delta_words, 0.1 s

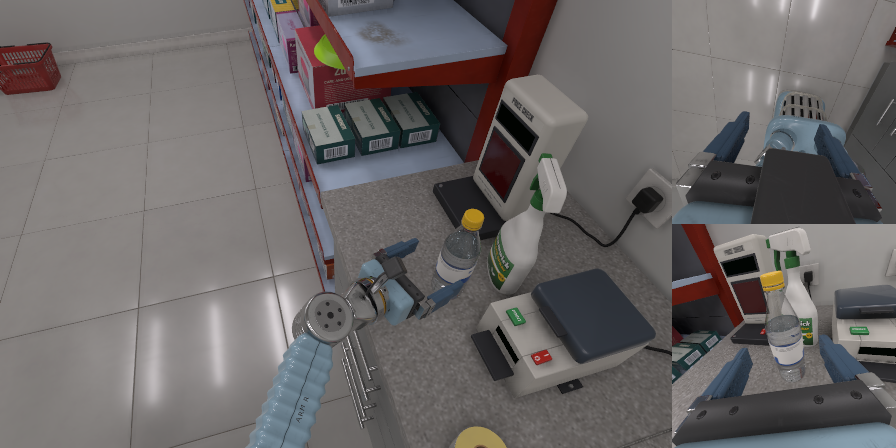R 154 550 368, 80 22 56, 57 0 -82, 94. L -696 604 289, 0 100 0, 96 0 26, 94. Camera 1552, -1 76 65, 100 1 0

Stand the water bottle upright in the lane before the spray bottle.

R left 25 up 11 near 16 tipaway 0 L tipaway 0
